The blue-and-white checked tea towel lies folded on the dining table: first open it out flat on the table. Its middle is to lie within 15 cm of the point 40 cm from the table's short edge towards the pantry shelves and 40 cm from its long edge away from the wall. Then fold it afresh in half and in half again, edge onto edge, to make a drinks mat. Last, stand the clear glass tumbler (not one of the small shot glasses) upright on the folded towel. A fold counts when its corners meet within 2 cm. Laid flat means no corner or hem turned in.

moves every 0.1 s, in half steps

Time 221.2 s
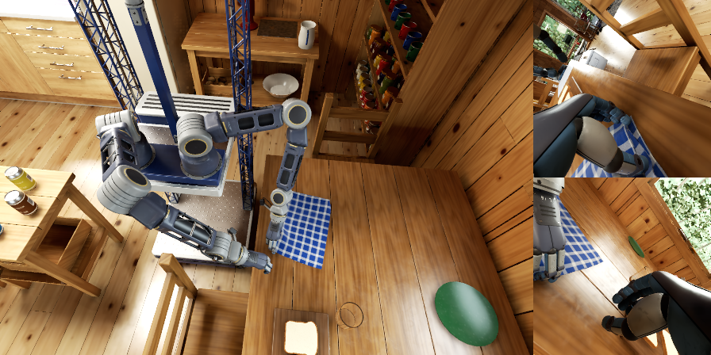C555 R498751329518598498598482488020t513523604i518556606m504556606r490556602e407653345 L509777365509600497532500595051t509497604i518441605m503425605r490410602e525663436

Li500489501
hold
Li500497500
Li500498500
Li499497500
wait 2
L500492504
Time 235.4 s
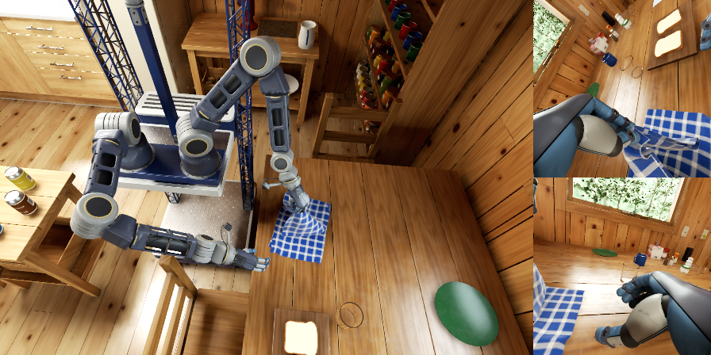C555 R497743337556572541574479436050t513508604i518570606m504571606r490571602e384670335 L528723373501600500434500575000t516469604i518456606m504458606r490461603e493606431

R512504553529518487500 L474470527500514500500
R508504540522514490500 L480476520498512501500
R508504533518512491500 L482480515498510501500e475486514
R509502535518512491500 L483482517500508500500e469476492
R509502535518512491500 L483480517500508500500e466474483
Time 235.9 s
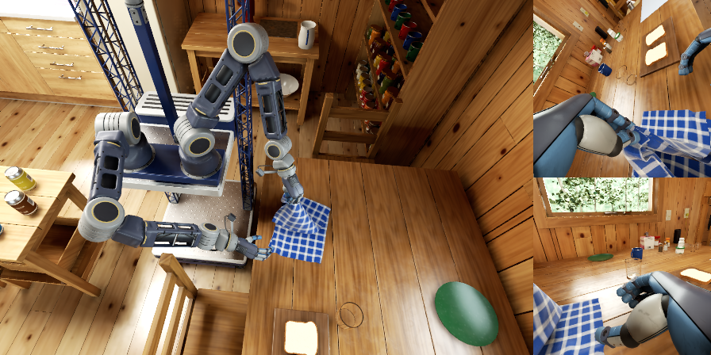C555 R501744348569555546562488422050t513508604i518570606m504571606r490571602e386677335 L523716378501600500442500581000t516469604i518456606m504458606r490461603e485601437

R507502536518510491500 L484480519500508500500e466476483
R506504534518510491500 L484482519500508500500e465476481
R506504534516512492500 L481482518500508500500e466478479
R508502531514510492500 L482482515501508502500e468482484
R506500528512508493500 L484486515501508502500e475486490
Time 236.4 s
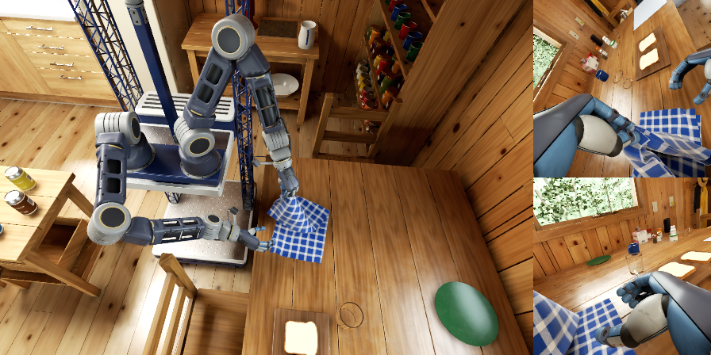C555 R503745357578542547553496415050t513508604i518570606m504571606r490571602e387685336 L518712382500600500448500585000t516469604i518456606m504458606r490461603e475595432

R504500516509506495500 L491492510e488494496
Le497498499
hold
hold
hold
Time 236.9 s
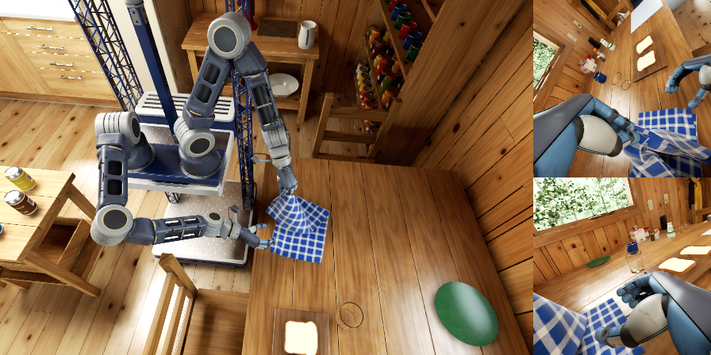C555 R504745359580539546551498414050t513508604i518570606m504571606r490571602e388687336 L517711383500600500450500586000t516468604i518456606m504458606r490461603e474594432

R499498503
hold
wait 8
R499500503
Re503498501 Le514494497
Re501496504 L499500503e523490493
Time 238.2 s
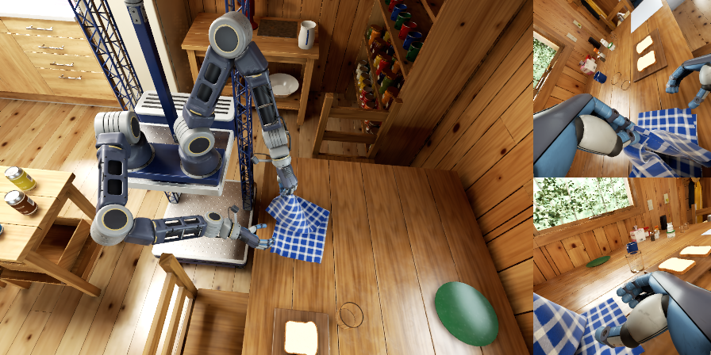C555 R504745359580539546551498414050t513508604i518570606m504571606r490571602e388687336 L517711383500600500450500586000t516468604i518456606m504458606r490461603e475594431

Re501498504 Le531486491
Re500500504 Le533486490
Re500498506 Le537482486
Re499498509 Le540482483
Re499498509 Le542484482
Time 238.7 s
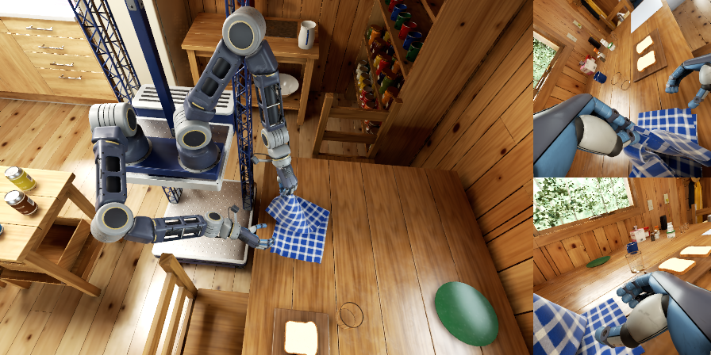C555 R504745359580539546551498414050t513508604i518570606m504571606r490571602e388686338 L517711383500600500450500587000t516468604i518456606m504458606r490461603e484590428

Re500498511 Le543486484
Re500496511 Le541488484
Re500496511 Le539488485
Re500496511 Le534490487
Re499496509 L499496503e528492489
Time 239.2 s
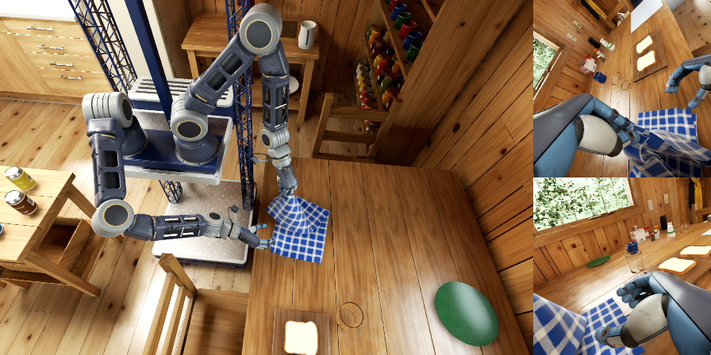C555 R504745359580539546551498414050t513508604i518570606m504571606r490571602e388685341 L517711383500600500450500586000t516468604i518456606m504458606r490461603e495586424

R499498503e499498509 Le523494493
Re498496507 Le519496493
hold
hold
hold
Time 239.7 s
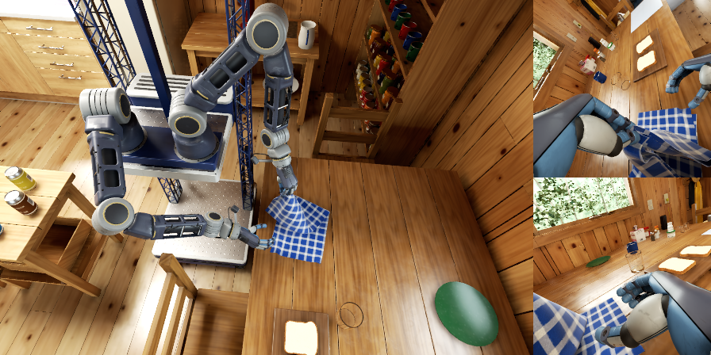C555 R504745359580539546551498414050t513508604i518570606m504571606r490571602e388685342 L517711383500600500450500586000t516468604i518456606m504458606r490461603e499585423

hold
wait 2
R497496503
R487498516499510498500e506492500
R473504531499522496500e513492501
R461508549498534494500e524502508
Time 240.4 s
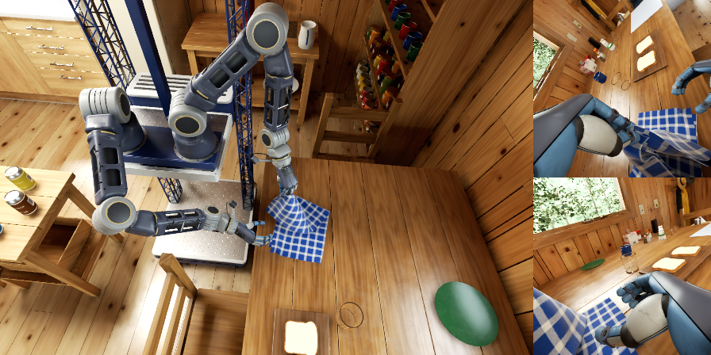C555 R500746363585537537541497409050t513508604i518571606m504571606r490571602e389684342 L517711383500600500450500586000t516468604i518456606m504458606r490461603e499585423

R452510561498542494500e536516516
R461510572498544494500e557530532
R475512580496542495500e576542548
R491510585494538496500e590544562
R503510582492534496500e596540573
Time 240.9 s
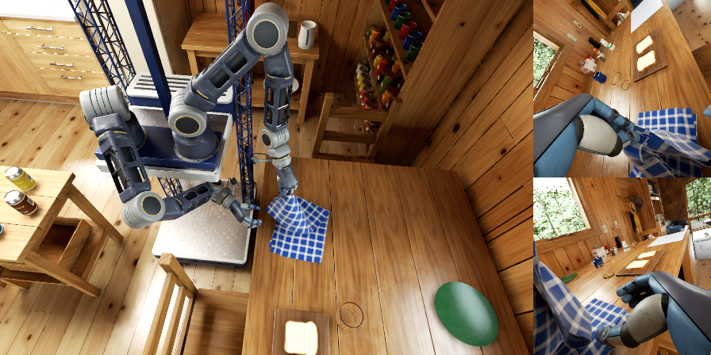C555 R494749381594534502504493400050t513508604i518571606m504571606r490571602e405692352 L517711383500600500450500586000t516468604i518456606m504458606r490461603e499585423

R508506567492528496500e584528569
R506504549494520496500e562518556
R504500526497512499500e533508530
R500498511500504500500e511502511
hold
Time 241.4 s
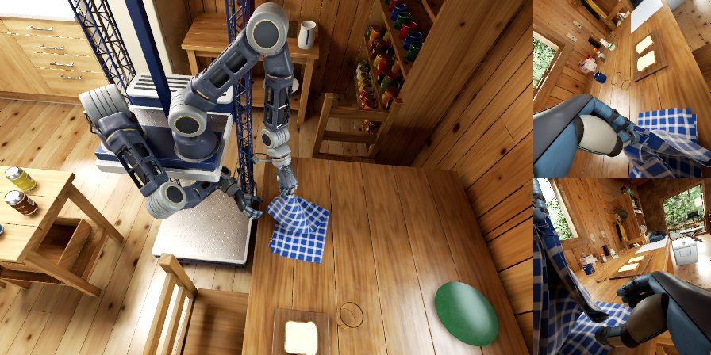C555 R495750390594532488491489401050t513508604i518571606m504571606r490571602e419696363 L517711383500600500450500586000t516468604i518456606m504458606r490461603e499585423

hold
hold
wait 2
R504500500487496500500e520488507
R511500500473492502500
R518500502461486504500
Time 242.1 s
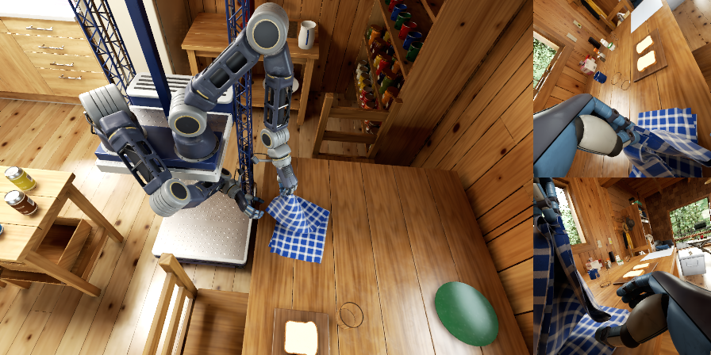C555 R497750389594532488496476403050t513508604i518571606m504571606r490571602e422694364 L517711383500600500450500586000t516468604i518456606m504458606r490461603e499585423

R522500500453484507500
R527500498461486504500
R532500499475492503500
R534502500
R536500499e507506512
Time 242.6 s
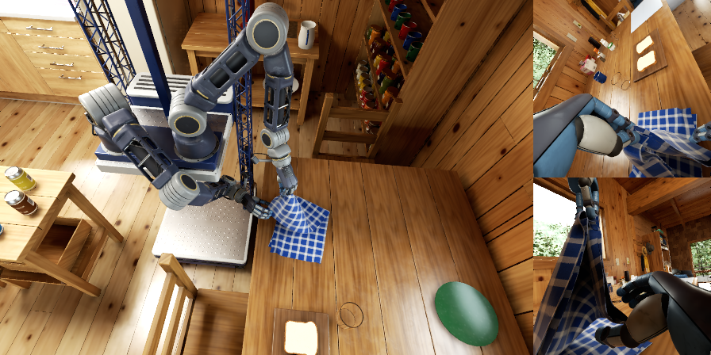C555 R505751389594532488505454412050t513508604i518571606m504571606r490571602e429691370 L517711383500600500450500586000t516468604i518456606m504458606r490461603e499585423

R523500500500500500500e500508504
hold
hold
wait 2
Rt500504500i500498500m500497500r500498500
Rt500506500i500495500m500495500r500495500
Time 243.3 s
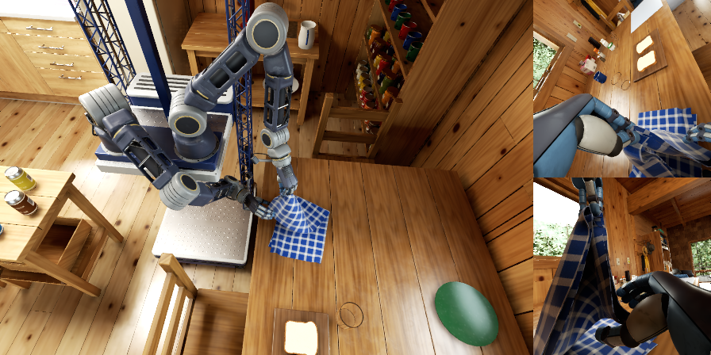C555 R507751388594532488505454412047t513510605i518570606m504569606r490570602e429692370 L517711383500600500450500586000t516468604i518456606m504458606r490461603e499585423

R501498502m500494500
Rt500505500i500495500m500494500r500495500
Rt500504500i500495500m500494500r500495500
Rt500504500i500494500m500494500r500495500
Rt500504500i500494500m500494500r500495500
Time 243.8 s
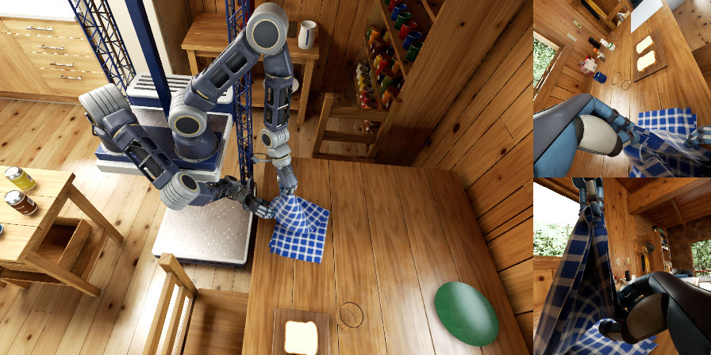C555 R508751388594532488505454412031t513517605i518561606m504560606r490562602e430692370 L517711383500600500450500586000t516468604i518456606m504458606r490461603e499585423

Rt500504500i500494500m500494500r500495500
Rt500504500i500494500m500494500r500495500
Rt500504500i500494500m500494500r500495500
Rt499505500i500494500m500494500r500495500
Rt499505500i500494500m500494500r500495500
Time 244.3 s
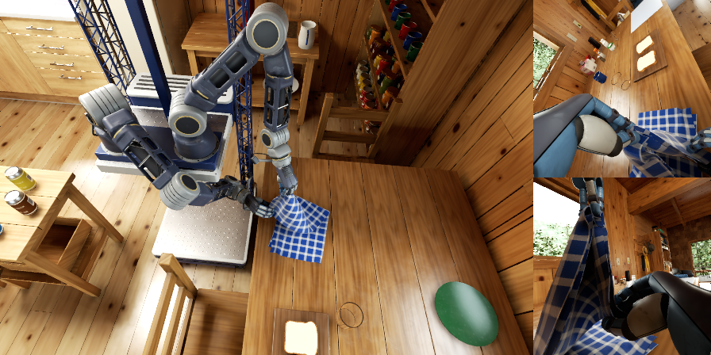C555 R508751388594532488505454412016t513523605i518552606m504551606r490554602e430692370 L517711383500600500450500586000t516468604i518456606m504458606r490461603e499585423

Rt500505500i500494500m500494500r500495500
Rt500505500i500493500m500494500r500494500
Rt500505500i500493500m500494499r500494500
Rt500505500i500493499m500493499r500494500
Rt500505500i500493498m500494499r500494500
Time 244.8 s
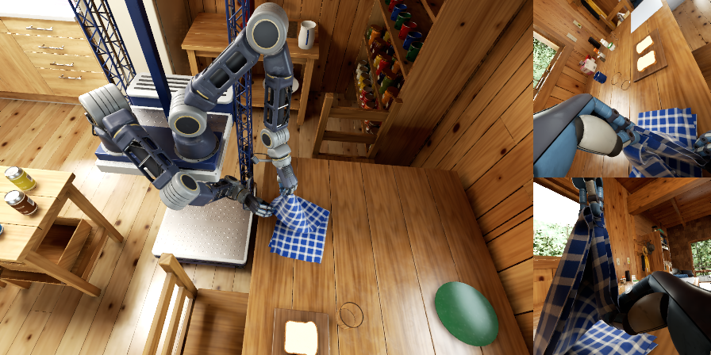C555 R508751388594532488505454412001t513529605i518543606m504542606r490545603e430692370 L517711383500600500450500586000t516468604i518456606m504458606r490461603e499585423

Rt500506500i500494498r500494500
Rt500508499m500496499r500494500
Rt501516495i498491497m500495497
Rt504532485i497482491m501489494r500497499
Rt507544471i496474484m502484490
Rt508545470i496473483
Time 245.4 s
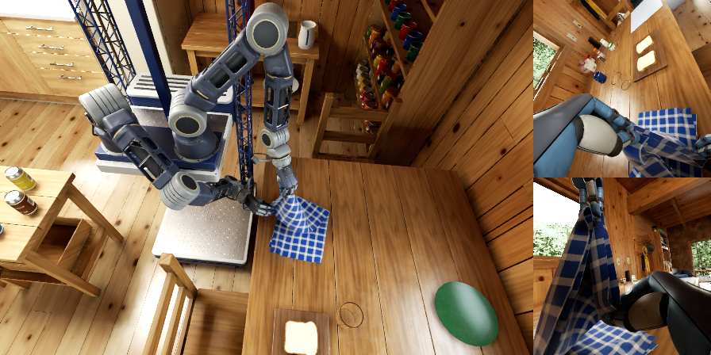C555 R508751388594532488505454412000t512530605i518542606m503541606r489539602e430692370 L517711383500600500450500586000t516468604i518456606m504458606r490461603e499585423

hold
R501498502
hold
R501498502t507543471
R501498502
hold
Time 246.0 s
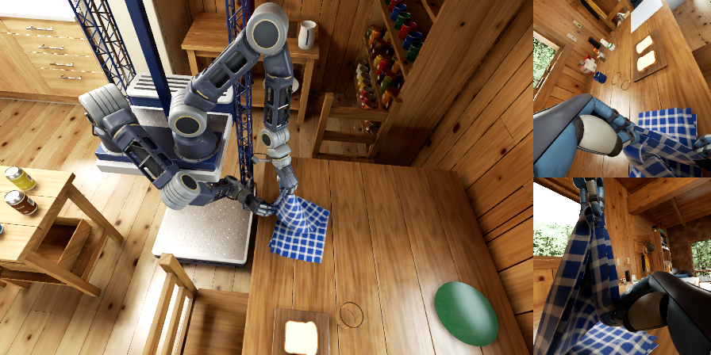C555 R508751389594532488505454412000t512531605i518542606m503541607r489539602e430692371 L517711383500600500450500586000t516468604i518456606m504458606r490461603e499585423

R501500502
hold
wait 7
R498498501
R498488484493494505500 L497492503500502500500
R496474461486486514500 L496484506500504500500
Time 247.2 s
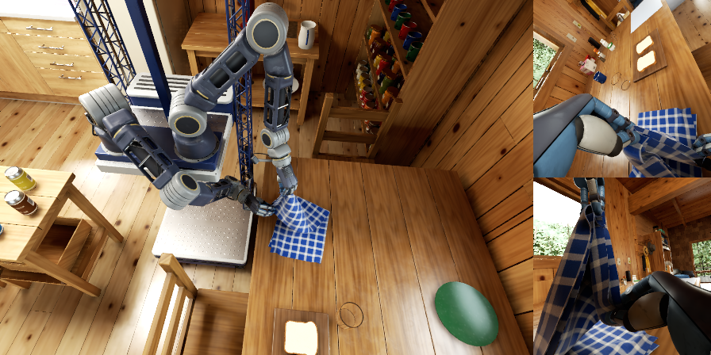C555 R508750387594533489507452412000t512531605i518542606m503541607r489539602e430691369 L517711383500600500450500587000t516468604i518456606m504458606r490461603e498585423

R493456436479478523500 L493474511500506500500
R491442418473472530500 L490464514498506501500
R489426421471470530500 L487456518498510501500e457468527
R491410437471470532500i495473484 L486452520499514498500e451466523
R493398453473472531500 L486450525499518498500e445464512
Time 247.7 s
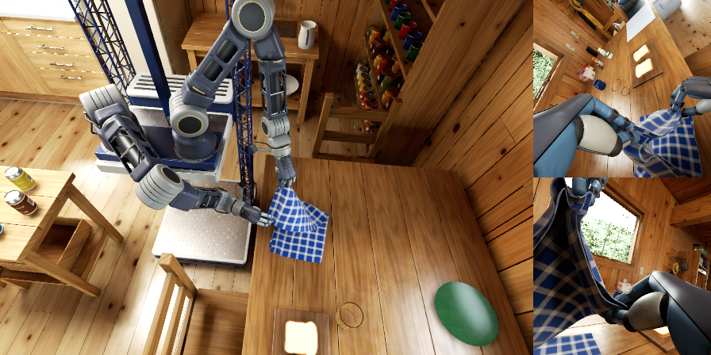C555 R506734369583556501541440431000t512531605i519542606m503541607r489539602e425658353 L515701387500600500458500591000t516468604i518456606m504458606r490461603e488577429

R493392464473474530500 L486450526500518500500e443462496
R494390472474474527500i495473483 L485448527501518502500e441462479
R495388476474474527500 L484446525500518500500e437464470
R494386483477476524500 L482440526500518500500i495529483e432466466
R491386493482482520500t507543471i495472483 L480432527500516500500e427468470
